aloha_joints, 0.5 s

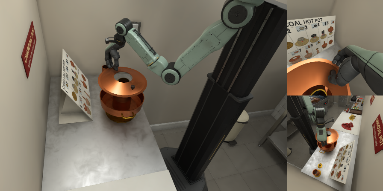R joints 50 21 105 -11 -110 28, 415 -409 292, -4 30 -95, 13 -94 -31, 47, tips 20 24 149, 31 88 150, 8 92 150, -14 51 67. Torso joints 829. Camera 824 536 942, -44 -63 -63, -87 47 14
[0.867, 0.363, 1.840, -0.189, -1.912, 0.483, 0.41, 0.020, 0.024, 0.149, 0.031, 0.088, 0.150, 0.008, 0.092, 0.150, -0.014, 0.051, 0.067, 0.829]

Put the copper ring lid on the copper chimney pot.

[0.914, 0.247, 1.761, -0.252, -1.783, 0.763, 0.28, 0.021, 0.043, 0.145, 0.029, 0.078, 0.148, 0.008, 0.079, 0.146, -0.014, 0.051, 0.067, 0.829]
